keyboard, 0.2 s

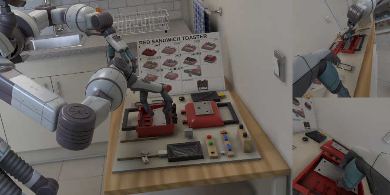R -29 681 1628, 15 99 0, 99 -15 -4, 37, tips 21 30 153, 30 85 154, 6 89 154. L -189 575 1959, 0 100 0, -73 0 68, 119, tips 22 14 152, 30 -130 154, 6 -130 154. Base. Camera 754, -4 35 93, 99 11 0

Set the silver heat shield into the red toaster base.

R> f1 x15
